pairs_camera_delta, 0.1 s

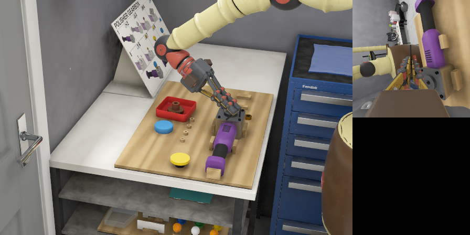R 167 -25 1769, 70 69 -19, -44 63 64, 3. Base. Camera 943, 2 -88 -48

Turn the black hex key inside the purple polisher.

position x=+0 y=+3 z=+2 rotation rx=+0.0 ry=+0.5 rz=+0.2 grip=-3 | base forward=+0 left=+0 turn_left=+0.0
